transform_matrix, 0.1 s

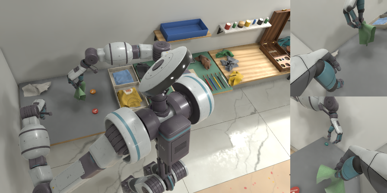R 697 138 205, 1 1 -100, 22 97 1, 0, tips 21 49 154, 29 65 155, 4 59 154. L 642 404 142, 7 -3 -100, -92 39 -8, 31, tips 21 -33 153, 30 -84 154, 6 -84 154. Base. Camera -381 511 1531, 45 -42 -78, -58 -81 10
right matrix: -0.975 0.222 0.008 0.697 0.222 0.975 0.012 0.138 -0.006 0.013 -1.000 0.205; gripper: 0.000; thumb: 0.021 0.049 0.154; index: 0.029 0.065 0.155; middle: 0.004 0.059 0.154
left matrix: -0.394 -0.916 0.070 0.642 -0.919 0.392 -0.034 0.404 0.004 -0.078 -0.997 0.142; gripper: 0.031; thumb: 0.021 -0.033 0.153; index: 0.030 -0.084 0.154; middle: 0.006 -0.084 0.154
base: 0.000 0.000 0.000

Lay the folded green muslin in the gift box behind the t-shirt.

right matrix: -0.973 0.232 0.004 0.708 0.232 0.973 0.011 0.088 -0.001 0.011 -1.000 0.204; thumb: 0.025 0.085 0.139; index: 0.029 0.041 0.145; middle: 0.006 0.050 0.149
left matrix: -0.394 -0.917 0.069 0.641 -0.919 0.392 -0.033 0.404 0.003 -0.077 -0.997 0.141; thumb: 0.021 -0.032 0.153; middle: 0.006 -0.083 0.154
